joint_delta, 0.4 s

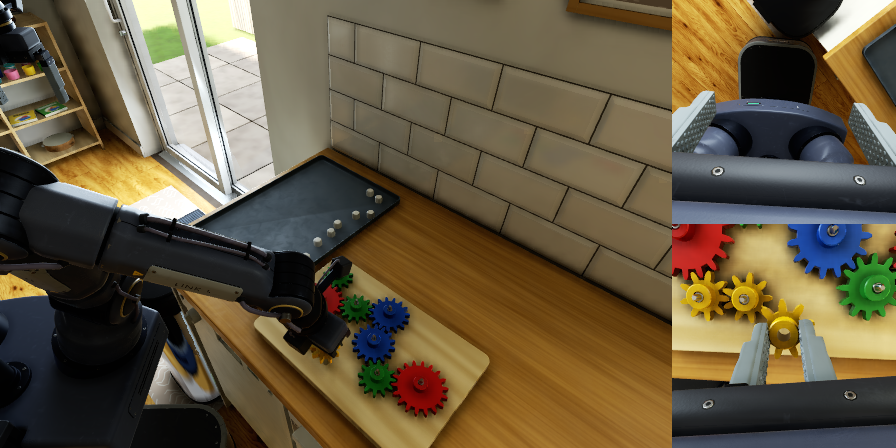R joints 10 -25 -81 109 -13 47 -55, 0 -581 1005, 21 -16 -96, -60 -80 0, 24. L joints -49 28 -3 59 -13 108 44, 377 -16 1287, 0 0 -100, 0 -100 0, 110. Torso joints 543. Base. Camera -381 -611 1627, 74 1 -67, -1 -100 -2

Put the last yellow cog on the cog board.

R479498478509494485498476 B500500500
